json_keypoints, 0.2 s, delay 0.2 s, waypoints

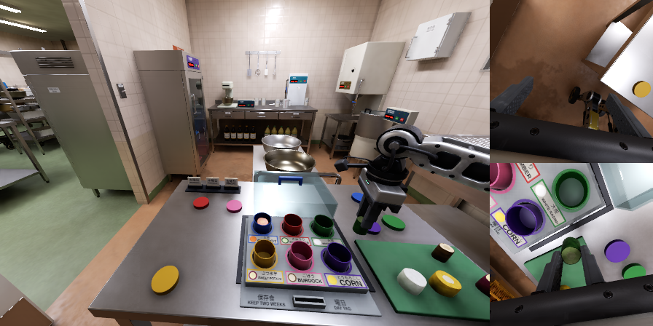R 421 -334 114, 0 0 -100, 93 -38 0, 28. L 307 428 219, 14 4 -99, 26 -96 -1, 110. Base. Camera 131 -6 430, 89 -6 -45, -7 -100 0
{"right": {"points": [421.2, -333.5, 234.3, 399.3, -324.5, 114.3, 443.7, -342.6, 114.4]}, "left": {"points": [291.0, 422.7, 337.6, 324.4, 365.4, 218.4, 290.2, 490.8, 219.4]}, "base": [0.0, 0.0, 0.000]}

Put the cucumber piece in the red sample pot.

{"right": {"points": [456.8, -246.2, 244.3, 435.9, -237.2, 124.3, 478.9, -254.3, 124.4]}, "left": {"points": [290.7, 422.2, 337.7, 323.7, 364.3, 218.6, 290.0, 489.8, 219.1]}}
